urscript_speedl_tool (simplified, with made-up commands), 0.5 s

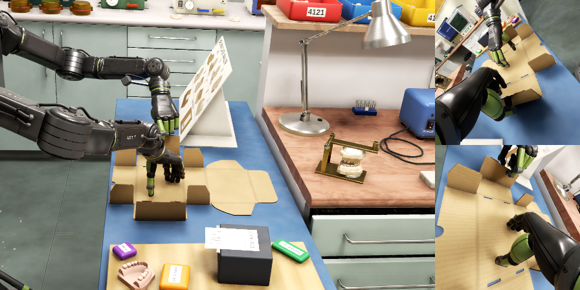R -103 761 1323, 1 100 0, 45 0 90, 79, tips 13 1 125, 21 97 125, 3 94 124, -13 98 122, -28 98 105. L -123 720 1523, 4 99 -11, -30 12 95, 11, tips 18 -30 102, 17 -70 108, 6 -43 74, -10 -40 66, -22 -39 60. Base. Camera 778, 3 43 90, 100 -8 0

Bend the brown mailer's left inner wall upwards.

right: speedl(in_tool([-0.002, 0.001, 0.003, 0.00, 0.00, 0.00]), a=5)
right: rq_move(31)
right: set_thumb([0.000, 0.000, 0.000])
right: set_index([0.000, 0.000, 0.000])
right: set_middle([0.000, 0.000, 0.000])
right: set_ring([0.000, 0.000, 0.000])
right: set_little([0.000, 0.000, 0.000])
left: speedl(in_tool([0.022, -0.102, 0.070, 0.00, 0.00, 0.00]), a=5)
left: rq_move(211)
left: set_thumb([-0.003, 0.012, 0.005])
left: set_index([0.000, 0.000, 0.000])
left: set_middle([0.000, 0.000, 0.000])
left: set_ring([0.000, 0.000, 0.000])
left: set_little([0.000, 0.000, 0.000])
set_base([0.000, 0.000, -0.002])
